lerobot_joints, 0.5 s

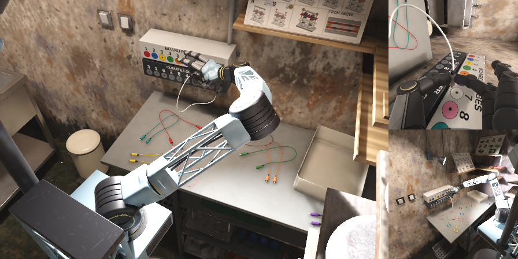R joints 43 60 63 91 23 50 -107, 797 190 342, 4 93 -37, -6 37 93, 4, tips 0 -16 157, 30 95 176, 0 11 160, -30 95 176. Torso joints 595. Base. Camera -249 -486 1239, 59 37 -72, 52 -85 -2
{"j1.pos": 43.4, "j2.pos": 60.2, "j3.pos": 63.3, "j4.pos": 91.2, "j5.pos": 23.2, "j6.pos": 49.7, "j7.pos": -107.2, "grip.pos": 3, "thumb_x.pos": 0.0, "thumb_y.pos": -16.2, "thumb_z.pos": 157.2, "index_x.pos": 30.3, "index_y.pos": 95.0, "index_z.pos": 175.9, "middle_x.pos": 0.0, "middle_y.pos": 11.0, "middle_z.pos": 159.8, "ring_x.pos": -30.3, "ring_y.pos": 95.1, "ring_z.pos": 176.0, "t1.pos": 594.8, "forward.pos": 0.0, "left.pos": 0.0, "turn_left.pos": 0.0}

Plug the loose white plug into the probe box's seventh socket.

{"j1.pos": 40.3, "j2.pos": 60.4, "j3.pos": 62.8, "j4.pos": 87.2, "j5.pos": 23.1, "j6.pos": 50.0, "j7.pos": -105.1, "grip.pos": 0, "thumb_x.pos": 0.0, "thumb_y.pos": 1.7, "thumb_z.pos": 145.8, "index_x.pos": 30.3, "index_y.pos": 94.9, "index_z.pos": 176.0, "middle_x.pos": 0.0, "middle_y.pos": -17.9, "middle_z.pos": 139.6, "ring_x.pos": -30.3, "ring_y.pos": 95.1, "ring_z.pos": 176.0, "t1.pos": 594.8, "forward.pos": -0.1, "left.pos": 0.0, "turn_left.pos": 0.0}
